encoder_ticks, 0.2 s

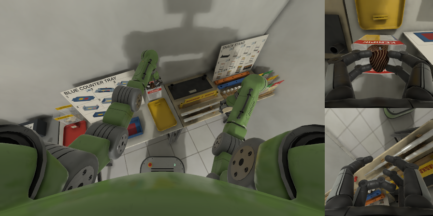R joints 30 -23 83 46 51 -135 -55, 429 -400 160, 0 0 -100, 26 97 0, 26, tips 18 -21 146, 18 22 146, -18 17 145, -18 22 97. L joints -13 38 35 17 34 -107 -23, 648 70 123, 0 0 -100, -34 94 0, 31, tips 18 25 130, 18 -22 130, -18 -23 131, -18 23 130. Torso joints 764. Base. Head 0 62. Camera 99 -1 812, 47 0 -88, 0 -100 0
2393,1786,2992,2574,2624,512,1425,26,18,-21,146,18,22,146,-18,17,145,-18,22,97,1904,2475,2442,2237,2435,829,1783,31,18,25,130,18,-22,130,-18,-23,131,-18,23,130,764,0,0,2048,2049,2751

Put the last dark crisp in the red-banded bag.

2393,1786,2992,2574,2624,512,1425,27,18,-20,146,18,21,147,-17,16,144,-18,22,97,1904,2475,2442,2237,2435,829,1784,33,18,26,130,18,-23,130,-18,-24,131,-18,24,130,764,0,0,2048,2049,2751
